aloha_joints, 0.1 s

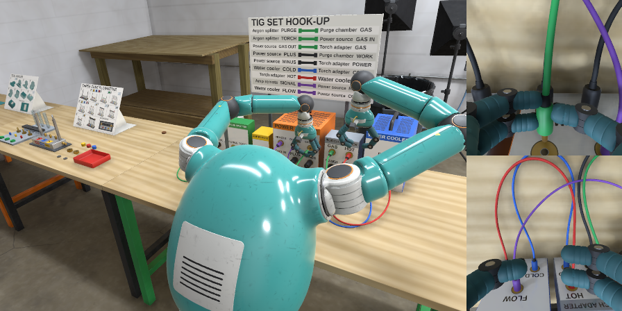R joints 122 75 -63 115 109 -100 -20, 447 -181 248, 12 1 -99, -1 100 1, 30, tips 0 -24 129, 12 23 131, -12 23 130. L joints 118 45 -79 86 93 -86 -26, 565 46 116, 11 0 -99, 5 100 0, 7, tips 0 14 128, 12 -9 130, -12 -11 130. Torso joints 395. Base. Camera -643 -403 762, 74 50 -44, 53 -84 -7
[2.062, 0.781, -1.373, 1.497, 1.624, -1.508, -0.446, 0.05, 0.000, 0.014, 0.128, 0.012, -0.009, 0.130, -0.012, -0.011, 0.130, 2.122, 1.311, -1.102, 2.005, 1.894, -1.750, -0.347, 0.24, 0.000, -0.024, 0.129, 0.012, 0.023, 0.131, -0.012, 0.023, 0.130, 0.395, 0.000, 0.000, 0.000]

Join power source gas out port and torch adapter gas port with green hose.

[2.062, 0.765, -1.371, 1.445, 1.621, -1.511, -0.483, 0.00, 0.000, -0.002, 0.118, 0.012, 0.004, 0.122, -0.012, 0.004, 0.122, 2.123, 1.311, -1.102, 2.005, 1.894, -1.750, -0.347, 0.23, 0.000, -0.025, 0.130, 0.012, 0.023, 0.131, -0.012, 0.023, 0.131, 0.395, 0.000, 0.000, 0.000]
